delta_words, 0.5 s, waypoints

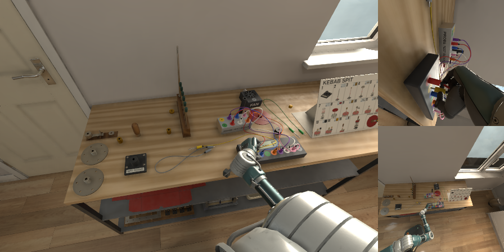R 316 679 432, 80 58 15, -19 0 98, 2, tips 17 34 106, 19 56 108, 7 45 62, -10 43 56, -22 42 51. Base. Camera 741, 0 76 66, 100 0 0

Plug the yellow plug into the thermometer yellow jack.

R down 4 close 2t501508496i501492496m500500501r500499500l500500501 B500500500
